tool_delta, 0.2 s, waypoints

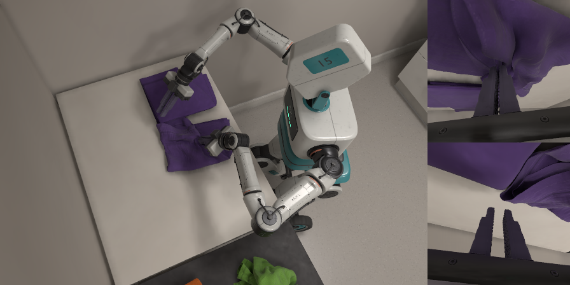R -141 1346 834, -50 76 -42, 64 0 -77, 16. L 33 1382 725, -49 77 41, -64 0 -77, 3. Base. Camera 2243, 5 89 46, 100 -6 0

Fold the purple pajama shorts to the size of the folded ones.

R506502482502509503522 L500500500500500500498 B500500500
